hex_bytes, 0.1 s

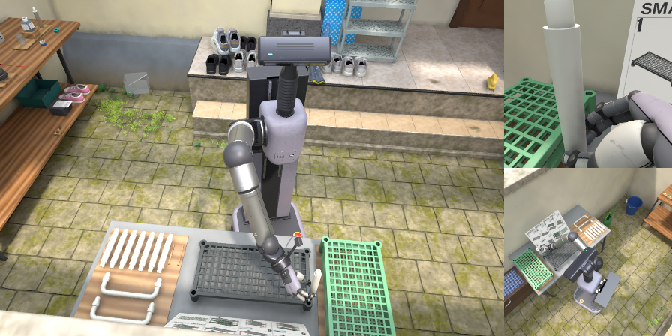R 205 1056 440, 77 64 -5, -4 -3 -100, 16, tips 13 24 105, 20 53 106, 5 53 105, -8 37 47. Base. Camera 1196, 1 74 67, 100 -2 0

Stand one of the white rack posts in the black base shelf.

7F8804809800800800FBE800800800800800800800800800800800800800800800
